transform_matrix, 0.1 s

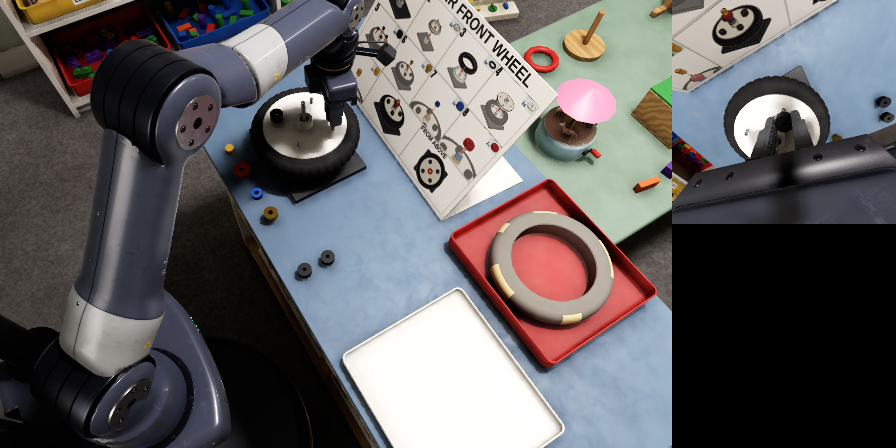R 557 259 130, -1 0 -100, -22 -97 0, 23. Base. Camera 249 -266 843, 24 41 -88, 86 -51 0
matrix: 0.975 -0.222 -0.007 0.557 -0.222 -0.975 0.000 0.259 -0.007 0.002 -1.000 0.130; gripper: 0.023
base: 0.000 0.000 0.000

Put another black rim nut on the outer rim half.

matrix: 0.975 -0.222 -0.007 0.557 -0.222 -0.975 -0.001 0.260 -0.007 0.002 -1.000 0.125; gripper: 0.001
